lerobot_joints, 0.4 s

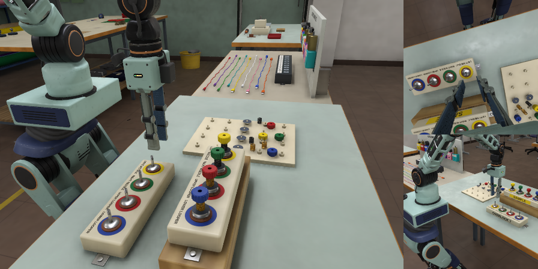R joints 84 37 72 117 -43 57 10, 398 -189 979, 1 0 -100, -1 100 0, 36. Torso joints 368. Base. Camera 661 -720 1277, -26 85 -46, 96 27 -3
{"j1.pos": 83.7, "j2.pos": 37.3, "j3.pos": 72.0, "j4.pos": 117.4, "j5.pos": -43.0, "j6.pos": 57.3, "j7.pos": 10.0, "grip.pos": 26, "t1.pos": 368.3, "forward.pos": 0.0, "left.pos": 0.0, "turn_left.pos": 0.0}

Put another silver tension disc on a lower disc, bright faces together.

{"j1.pos": 66.7, "j2.pos": 39.2, "j3.pos": 68.6, "j4.pos": 107.7, "j5.pos": -41.1, "j6.pos": 62.6, "j7.pos": 18.6, "grip.pos": 26, "t1.pos": 368.2, "forward.pos": 0.0, "left.pos": 0.0, "turn_left.pos": 0.0}
